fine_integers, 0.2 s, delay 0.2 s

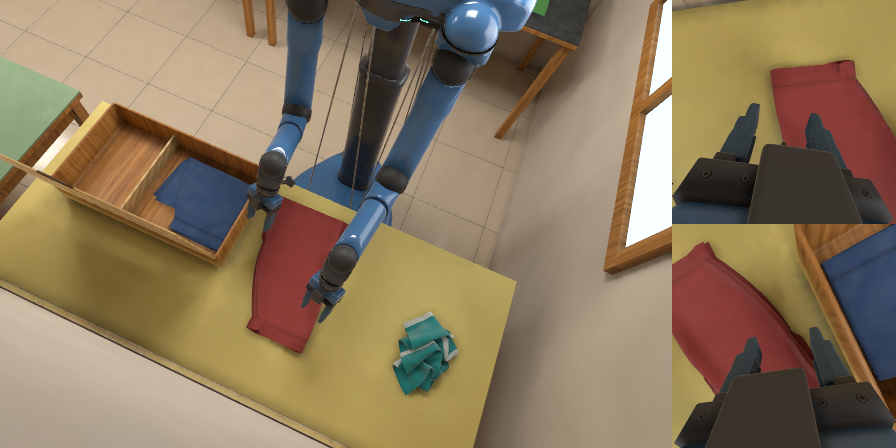R 565 -123 170, 44 -3 -90, -25 -96 -10, 59. L 739 157 170, 51 -7 -86, -27 -96 -8, 57. Base. Camera 979 217 1403, -38 -9 -92, -43 90 9
56532,-12326,16999,-29953,4227,-7086,5908,73903,15712,17004,-29861,4518,-8366,5682,0,0,0

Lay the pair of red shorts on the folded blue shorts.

56718,-11685,16103,-29395,8451,-5712,6408,70366,15134,16139,-29361,8792,-6632,6182,2,-6,-1
